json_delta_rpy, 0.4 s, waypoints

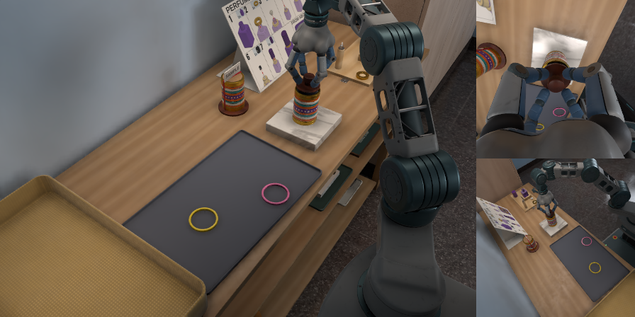R 507 -418 183, 0 0 -100, -84 54 0, 41, tips 0 -30 157, 31 0 157, 0 30 157, -31 0 157. Base. Camera 56 508 843, 44 -57 -69, -81 -59 -2

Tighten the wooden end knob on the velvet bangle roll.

{"arm": {"position": {"x": 0.0, "y": 0.1, "z": 0.0}, "rotation": {"roll": 0.0, "pitch": 0.0, "yaw": -0.1}, "grip": 0.08, "thumb": {"thumb_x": 0.0, "thumb_y": 11.8, "thumb_z": -2.7}, "index": {"index_x": -16.0, "index_y": 0.0, "index_z": -3.8}, "middle": {"middle_x": 0.0, "middle_y": -16.6, "middle_z": -4.6}, "ring": {"ring_x": 16.0, "ring_y": 0.0, "ring_z": -4.8}}, "base": {"forward": 0.1, "left": 0.0, "turn_left": 0.0}}
